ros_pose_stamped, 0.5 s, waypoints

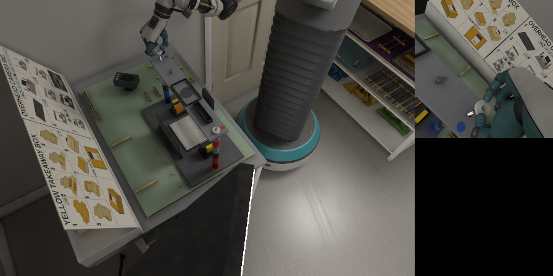R 576 -435 1120, 0 1 -100, 96 -26 0, 10, tips 18 28 107, 18 63 108, 6 45 65, -10 42 57, -22 41 52. Base. Camera 1266 156 1948, -46 -26 -85, -48 88 -1
pose: {position: {x: 0.5761, y: -0.4346, z: 1.1199}, orientation: {x: -0.795, y: -0.606, z: -0.001, w: 0.002}}
gripper: {position: 0.0104}
thumb: {thumb_x: 0.0179, thumb_y: 0.0285, thumb_z: 0.1071}
index: {index_x: 0.0183, index_y: 0.0630, index_z: 0.1084}
middle: {middle_x: 0.0064, middle_y: 0.0447, middle_z: 0.0648}
ring: {ring_x: -0.0097, ring_y: 0.0421, ring_z: 0.0574}
little: {little_x: -0.0218, little_y: 0.0409, little_z: 0.0523}
base: {forward: 0.0000, left: 0.0000, turn_left: 0.000}

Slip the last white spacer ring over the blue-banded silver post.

pose: {position: {x: 0.5760, y: -0.4340, z: 1.1149}, orientation: {x: -0.794, y: -0.607, z: 0.000, w: 0.007}}
gripper: {position: 0.0000}
thumb: {thumb_x: 0.0176, thumb_y: 0.0310, thumb_z: 0.1054}
index: {index_x: 0.0191, index_y: 0.0573, index_z: 0.1060}
middle: {middle_x: 0.0064, middle_y: 0.0448, middle_z: 0.0649}
ring: {ring_x: -0.0098, ring_y: 0.0419, ring_z: 0.0575}
little: {little_x: -0.0215, little_y: 0.0409, little_z: 0.0523}
base: {forward: -0.0002, left: -0.0001, turn_left: 0.000}
